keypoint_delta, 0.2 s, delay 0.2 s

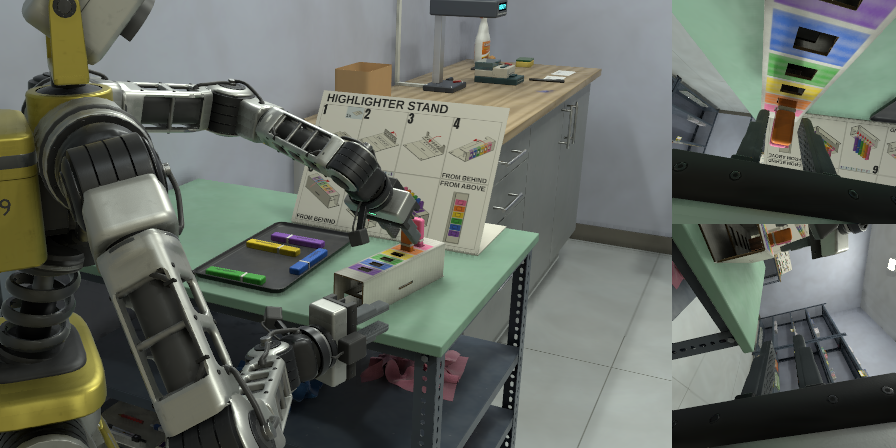R 64 517 1081, 68 0 73, 0 -100 -1, 22. L 119 481 1343, 44 71 54, -77 -1 64, 34. Base. Camera 1434, 0 33 94, 100 -1 0

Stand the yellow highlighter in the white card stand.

R500500500 L502461510448514496436542490
